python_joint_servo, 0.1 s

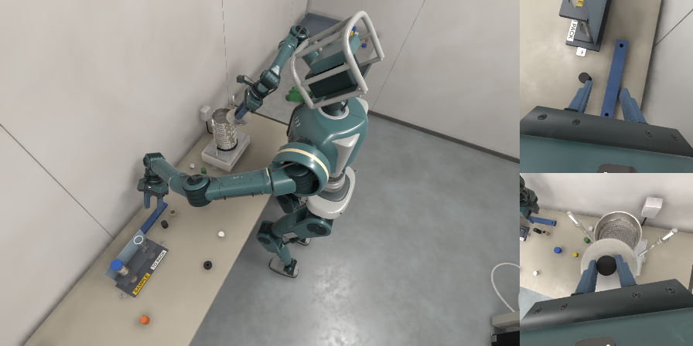R joints 107 37 -95 132 -110 74 76, 404 -49 292, 52 25 -82, 42 -91 -1, 33. L joints 79 34 -102 55 -113 89 115, 561 410 79, -11 52 -85, 99 2 -12, 50. Torso joints 396. Base. Camera -27 731 1085, 22 -55 -81, -90 -43 4
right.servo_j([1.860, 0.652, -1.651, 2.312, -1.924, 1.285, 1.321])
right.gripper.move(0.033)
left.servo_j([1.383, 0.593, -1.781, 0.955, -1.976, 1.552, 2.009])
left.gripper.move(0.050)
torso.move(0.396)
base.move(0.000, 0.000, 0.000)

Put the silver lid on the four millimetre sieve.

right.servo_j([1.863, 0.653, -1.662, 2.289, -1.923, 1.269, 1.300])
right.gripper.move(0.000)
